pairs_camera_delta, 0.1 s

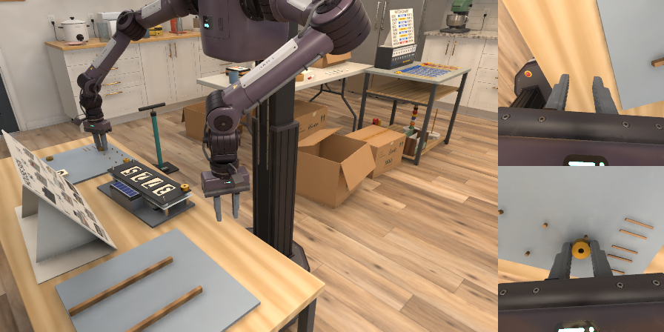R -646 -83 1482, 1 89 45, -92 -16 35, 25. L -56 123 863, 1 89 46, -96 14 -26, 32. Base. Camera 618, -1 -89 -46

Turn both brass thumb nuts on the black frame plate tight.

R: position x=+2 y=-23 z=-18 rotation rx=+0.0 ry=-2.4 rz=-1.2 grip=-25 | L: position x=-17 y=-9 z=+22 rotation rx=+0.0 ry=-9.6 rz=-4.9 | base forward=+0 left=+0 turn_left=+0.0
